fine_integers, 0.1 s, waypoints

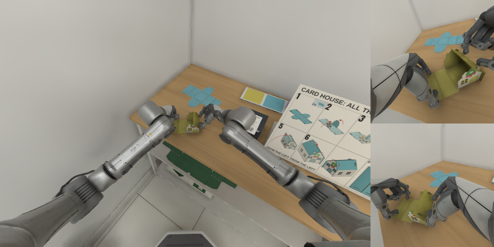R 638 -80 852, 5 64 -77, 100 -7 0, 17, tips 16 28 123, 17 74 124, 7 47 80, -11 44 71. L 647 36 819, -2 -28 -96, -100 7 0, 30, tips 14 -19 123, 16 -82 123, 7 -47 80, -11 -43 71. Base. Head -1 51. Camera 131 -2 1467, 62 -1 -78, -2 -100 0
63810,-7996,85226,-18906,-17586,-6860,1691,1586,2763,12268,1726,7450,12381,676,4696,8005,-1056,4369,7136,64684,3551,81874,19980,-21333,2820,2983,1441,-1869,12259,1634,-8248,12334,672,-4697,8023,-1058,-4350,7132,0,0,0,-194,8945

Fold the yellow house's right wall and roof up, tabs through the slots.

63892,-7844,85111,-18728,-17720,-6788,1756,1565,2709,12223,1702,7436,12371,668,4628,8025,-1050,4310,7166,64714,5425,81821,20598,-21998,1769,2344,1491,-2219,12159,1734,-7748,12334,670,-4768,8032,-1057,-4368,7197,2,-3,5,-132,8941
